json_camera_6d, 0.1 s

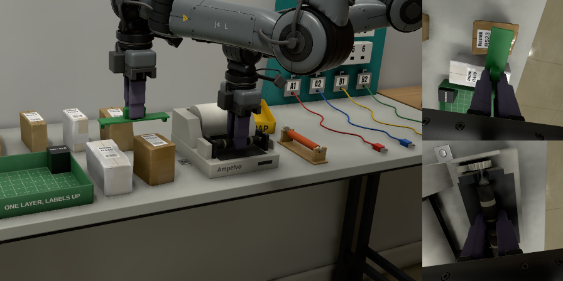R 55 1 1281, -5 93 35, 47 34 -82, 17. L -147 -59 1141, -6 93 36, 46 34 -82, 11. Base. Camera 510, 6 -93 -35
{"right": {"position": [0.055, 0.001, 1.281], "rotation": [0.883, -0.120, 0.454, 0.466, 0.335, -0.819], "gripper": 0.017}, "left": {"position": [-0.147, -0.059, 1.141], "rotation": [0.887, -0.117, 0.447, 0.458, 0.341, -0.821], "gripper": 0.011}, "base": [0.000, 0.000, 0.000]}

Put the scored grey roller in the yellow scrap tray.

{"right": {"position": [0.055, -0.004, 1.279], "rotation": [0.882, -0.120, 0.455, 0.467, 0.335, -0.818], "gripper": 0.000}, "left": {"position": [-0.148, -0.059, 1.141], "rotation": [0.887, -0.117, 0.447, 0.458, 0.342, -0.820], "gripper": 0.000}, "base": [0.000, 0.000, 0.000]}
